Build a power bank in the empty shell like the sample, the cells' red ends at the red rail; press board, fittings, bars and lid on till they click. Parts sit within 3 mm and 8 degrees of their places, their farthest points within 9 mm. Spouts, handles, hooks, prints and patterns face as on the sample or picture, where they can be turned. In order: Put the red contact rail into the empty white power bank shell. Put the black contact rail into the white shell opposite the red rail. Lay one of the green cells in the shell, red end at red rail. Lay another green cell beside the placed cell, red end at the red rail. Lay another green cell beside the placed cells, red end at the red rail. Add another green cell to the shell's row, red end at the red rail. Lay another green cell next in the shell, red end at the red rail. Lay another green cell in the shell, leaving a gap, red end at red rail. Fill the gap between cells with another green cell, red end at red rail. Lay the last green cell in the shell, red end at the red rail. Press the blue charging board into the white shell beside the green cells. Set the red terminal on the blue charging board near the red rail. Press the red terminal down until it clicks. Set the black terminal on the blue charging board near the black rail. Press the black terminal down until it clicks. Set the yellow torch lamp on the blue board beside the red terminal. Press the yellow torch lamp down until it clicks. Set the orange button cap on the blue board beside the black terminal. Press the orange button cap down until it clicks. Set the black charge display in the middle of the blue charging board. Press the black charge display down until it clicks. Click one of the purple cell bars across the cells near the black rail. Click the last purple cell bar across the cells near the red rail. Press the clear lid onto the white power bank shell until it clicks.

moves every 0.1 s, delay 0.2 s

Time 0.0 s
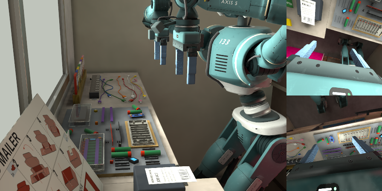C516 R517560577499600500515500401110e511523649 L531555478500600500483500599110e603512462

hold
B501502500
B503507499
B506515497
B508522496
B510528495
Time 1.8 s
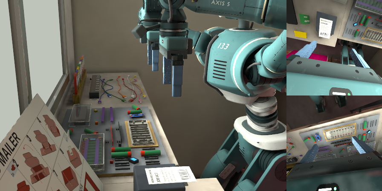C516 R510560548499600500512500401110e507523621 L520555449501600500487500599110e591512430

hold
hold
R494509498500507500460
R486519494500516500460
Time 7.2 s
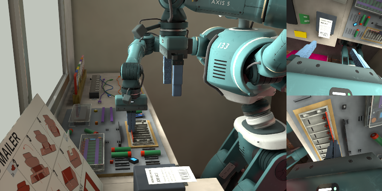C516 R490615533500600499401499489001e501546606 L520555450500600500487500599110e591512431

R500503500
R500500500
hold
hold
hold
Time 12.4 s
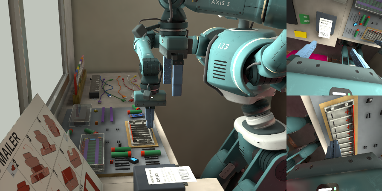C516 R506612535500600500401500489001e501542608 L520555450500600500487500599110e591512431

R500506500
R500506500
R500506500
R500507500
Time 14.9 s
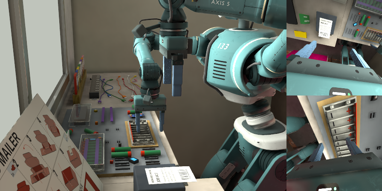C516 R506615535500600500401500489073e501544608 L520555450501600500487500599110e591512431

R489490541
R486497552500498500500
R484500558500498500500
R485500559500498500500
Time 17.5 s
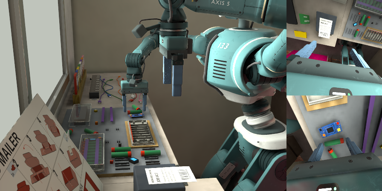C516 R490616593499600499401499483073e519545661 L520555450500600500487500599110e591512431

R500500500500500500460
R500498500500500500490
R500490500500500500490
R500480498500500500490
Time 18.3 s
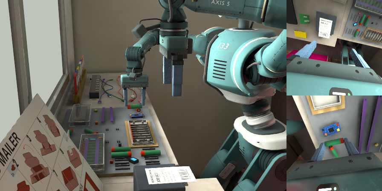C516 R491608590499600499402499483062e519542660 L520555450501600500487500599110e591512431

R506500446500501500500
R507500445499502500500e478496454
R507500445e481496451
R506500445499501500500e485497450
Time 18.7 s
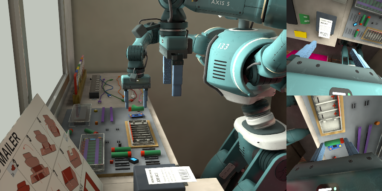C516 R493605570499600500401499484062e509539644 L520555450501600500487500599110e591512431

R506500445
R506500446500501500500
R506500446500502500500
R506501446
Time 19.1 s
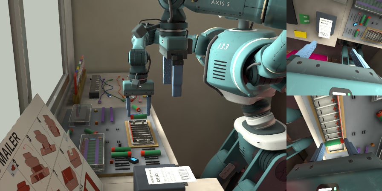C516 R496605546500600500401500486062e502538623 L520556450501600500487500599110e591513431

R506503448
R506506453499501501500
R504508465
R502508478
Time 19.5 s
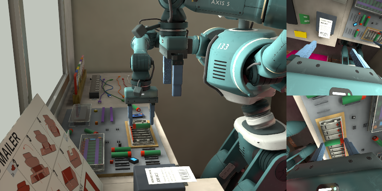C516 R499606524500600500401500488062e502540600 L520555450501600500487500599110e591513431

R500505490
hold
R500500500
hold
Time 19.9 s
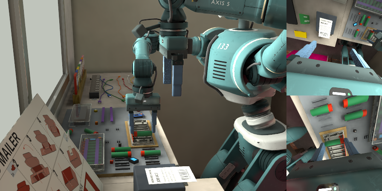C516 R500609516500600500401499489062e504543590 L520555450501600500487500599110e591513431

R500500500
R500503500
R500506500
R500509500
R500509500
R500508500
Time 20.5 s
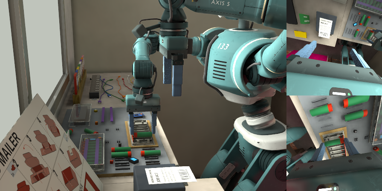C516 R500610516499600500401499489062e504543589 L520555450500600500487500599110e591513431

R500506500
R500504500
R500502500
R500501500
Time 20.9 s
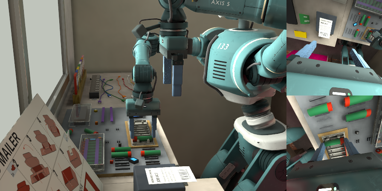C516 R500614516499600500401499489062e504545589 L520555450500600500487500599110e591513431

hold
hold
R500500500500500500510
R500500500500500500508
hold
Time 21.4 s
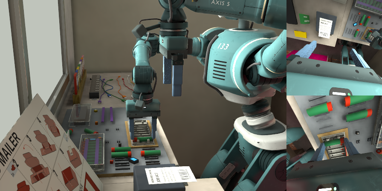C516 R500614516499600500401499489062e504546589 L520555450500600500487500599110e591513431

hold
R500499500
R500491500
R498481501500502500500
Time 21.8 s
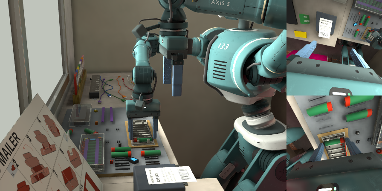C516 R500614516499600500401499489070e504546589 L520555450500600500487500599110e591513431

R488476503500509502500
R476478506500519505500
R461487510500530509500
R450496513499539512500
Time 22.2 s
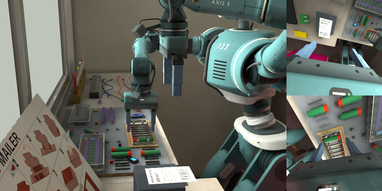C516 R497607516497600500400497498070e504542590 L520555450500600500487500599110e591513431

R445500515496543514500
R444500515494543515500
R445500514492542515500
R445500514490542515500e500500498
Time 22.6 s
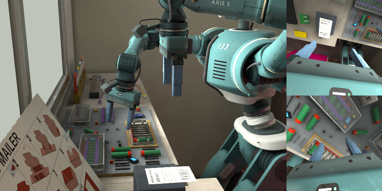C516 R476604522481598502416483552070e504539592 L520555450501600500487500599110e591513431

R445500514488541515500e500502497
R445500514486540516500e500504495
R448504513485538515500e500510493
R452507512485534514500e500515492
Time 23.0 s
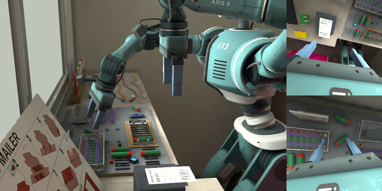C516 R456604527465593504459480589070e504539592 L520555450500600500487500599110e591512431

R464508509488525511500
R478508506492515508500
R490505502496507504500
hold
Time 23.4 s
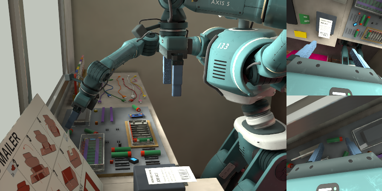C516 R435607532449586507511499599070e504544589 L520555450501600500487500599110e591512431

hold
hold
R500507500
R500514500
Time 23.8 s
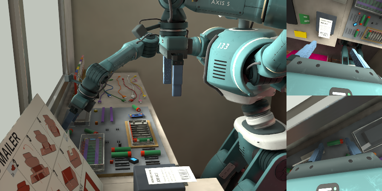C516 R433608532448585507515501599070e504545588 L520555450500600500487500599110e591512431

R500517500
R500515500
R500511500
R500508500
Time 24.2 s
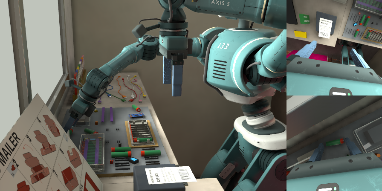C516 R433613532448585507515501599070e504548587 L520555450501600500487500599110e591512431

hold
hold
hold
R500500500500500500460
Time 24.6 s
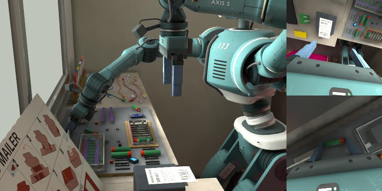C516 R433616532448585507515501599070e504550587 L520555450500600500487500599110e591512431

R500500500500500500460
R500500500500500500460
R500500500500500500490
R500494500500500500490
R500485500500500500490
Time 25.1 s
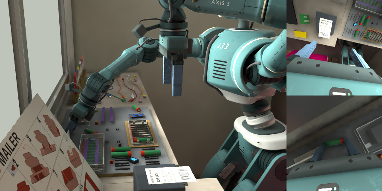C516 R433616532448585507515501599062e504550587 L520555450500600500487500599110e591512431

R506477499502496499500
R517475497506489495500
R531480494511479491500
R544490492514469487500
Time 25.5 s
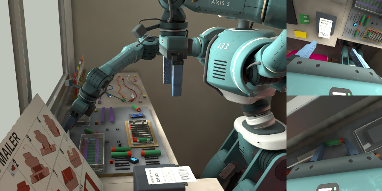C516 R433612532448585507514501599062e504547588 L520555450501600500487500599110e591512431

R552498491516463485500
R555501490515460484500
R556501489513459484500
R556501490511458484500
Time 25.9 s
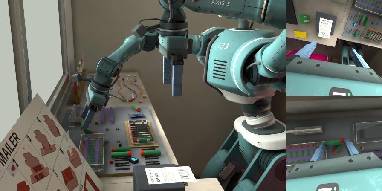C516 R451605529460591505471482594062e504539593 L520555450501600500487500599110e591512431

R555500490509457485500
R555500490507457485500
R554502490505458486500
R552506491503460487500
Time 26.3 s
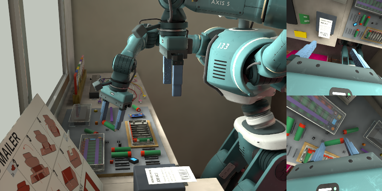C516 R471605526476597502424480562062e503537595 L520555450501600500487500599110e591512431

R543509492501466489500
R530509494500476492500
R517506497500487495500
R507503499500495498500
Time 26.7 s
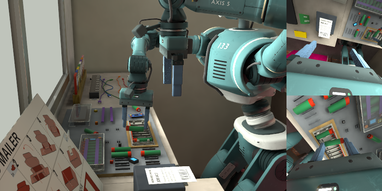C516 R495607522496600500400496501062e503540595 L520555450501600500487500599110e591512431

hold
hold
R499503500
R499507500
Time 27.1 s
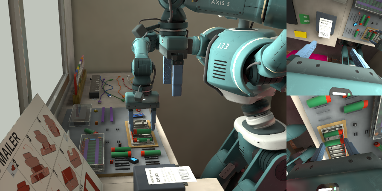C516 R500609521500600500401500489062e503542595 L520555450501600500487500599110e591512431

R500509500
R500508500
R500507500
R500506500
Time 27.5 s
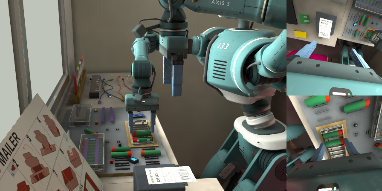C516 R500611521500600500401500489062e503543595 L520555450501600500487500599110e591512431

R500505500
hold
R500501500
hold
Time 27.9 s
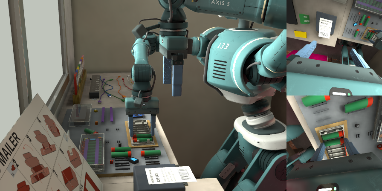C516 R500614521500600500401500489062e502545594 L520555450500600500487500599110e591512431

hold
R500500500500500500511
hold
hold
hold
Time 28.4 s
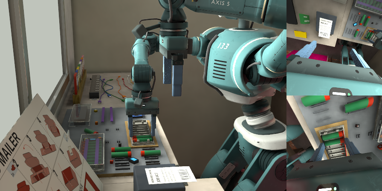C516 R500614521500600500401500489070e502545594 L520555450500600500487500599110e591512431

R500497500
R500492500
R499488506500496500500
R498487518500488500500
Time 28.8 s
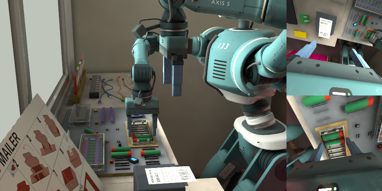C516 R500613521500600500401500489073e502545594 L520555450501600500487500599110e591512431

R497490535500479500500
R496495550500470500500
R495499559500464500500e500497556
R495500561500462500500e505497559
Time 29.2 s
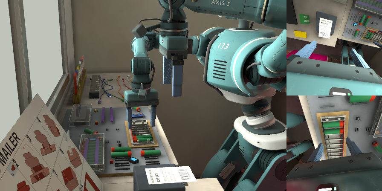C516 R499609531499600499406499467073e501542602 L520556449500600500487500599110e591512431

R496500561501462500500e509500557
R496501561501462499500e514501558
R495501561501461499500
R495500562501461500500
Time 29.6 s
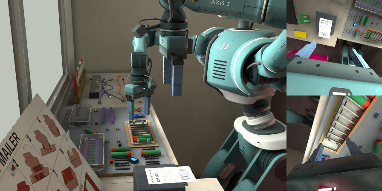C516 R497609554499600499431498427073e503541627 L520555450500600501487500599110e591512431

R495500561501462500500
R495500561501462500500
R495502559500462500500
R496505557500464500500
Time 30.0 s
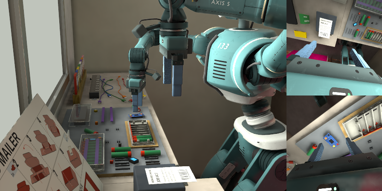C516 R494609583499600499487499401073e512542651 L520555450500600500487500599110e591512431

R497508547501470500500e530505530
R498509533501479500500e521502519
R498506518501488500500
R499503507
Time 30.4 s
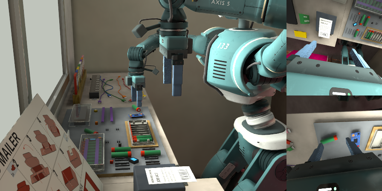C516 R492611603499600499530499405073e527545669 L520555450500600500487500599110e591512431

hold
R500500499500500500500
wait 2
R500504500
R500509500500499500500
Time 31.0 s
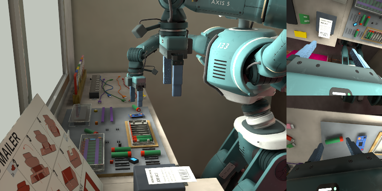C516 R492612607499600499540500409073e529546671 L520555450501600500487500599110e591512431

R500509500
R500506500
R500503500
hold
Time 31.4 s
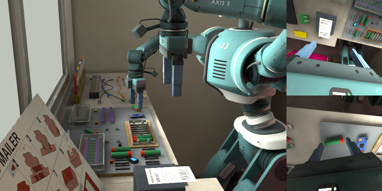C516 R492615607499600499541500409073e529547671 L520555450501600500487500599110e591512431

hold
R500500500500500500460
R500500500500500500460
R500500500500500500460
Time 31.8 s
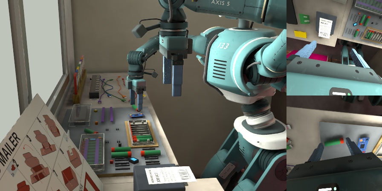C516 R492616607499600499541500409073e529547671 L520555450500600500487500599110e591512431

R500500500500500500460
R500498500500500500490
R500490500500500500490
R500480498500502500490
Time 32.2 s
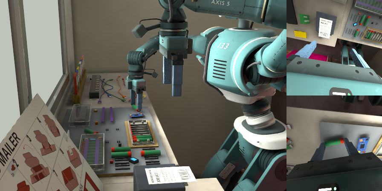C516 R492616607499600499541500409062e529547671 L520555450500600500487500599110e591512431

R500475488500508500500
R501476475500516500500
R503486460500526500500
R504495449500534500500e467489464
